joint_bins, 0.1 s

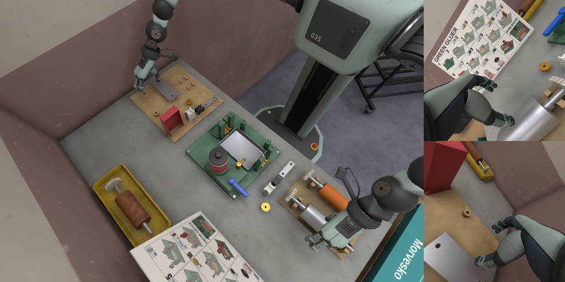R joints 135 39 -5 94 0 -1 -40, 553 -415 79, 2 -1 -100, 100 0 2, 63, tips 13 1 104, 20 77 105, 5 78 105, -9 34 55. L joints 140 45 16 109 24 8 -39, 535 323 112, 2 0 -100, -100 1 -2, 66, tips 13 0 105, 20 -78 106, 6 -79 105, -8 -34 55. Torso joints 695. Base. Camera 733 166 715, -26 -34 -90, -72 69 -5

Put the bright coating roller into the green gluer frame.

127 128 129 127 128 128 128 201 128 128 128 128 128 128 128 128 128 128 128 128 127 128 128 127 128 127 128 208 128 128 128 128 128 128 128 128 128 128 128 128 128 116 128 128
